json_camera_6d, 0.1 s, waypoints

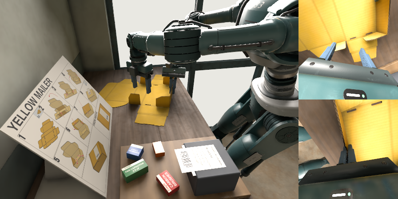R 115 -41 907, -6 98 21, -98 -11 19, 3. L -34 -53 805, 7 82 56, 75 33 -58, 73. Base. Camera 1296, -3 -85 -53
{"right": {"position": [0.115, -0.041, 0.907], "rotation": [-0.208, 0.196, -0.958, -0.976, -0.105, 0.190], "gripper": 0.003}, "left": {"position": [-0.034, -0.053, 0.805], "rotation": [0.662, -0.462, 0.590, 0.746, 0.331, -0.578], "gripper": 0.073}, "base": [0.000, 0.000, 0.000]}

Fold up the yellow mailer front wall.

{"right": {"position": [0.117, -0.032, 0.913], "rotation": [-0.219, 0.191, -0.957, -0.974, -0.096, 0.203], "gripper": 0.000}, "left": {"position": [-0.067, -0.053, 0.812], "rotation": [0.287, -0.561, 0.776, 0.957, 0.134, -0.257], "gripper": 0.073}, "base": [0.001, 0.000, 0.000]}
